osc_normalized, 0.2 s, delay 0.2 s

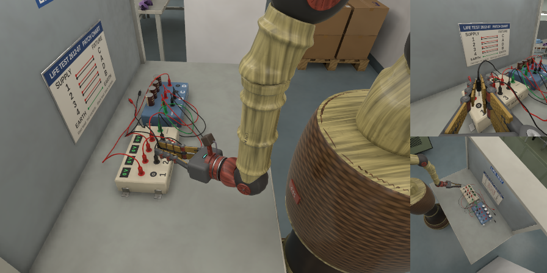R 534 -175 186, 79 -58 -19, -60 -79 -8, 11. Base. Camera 459 359 730, -7 -73 -68, -100 9 0

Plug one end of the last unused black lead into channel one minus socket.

[0.059, -0.008, -0.122, -0.048, -0.022, 0.035, 1.00, 0.000, 0.000, 0.000]
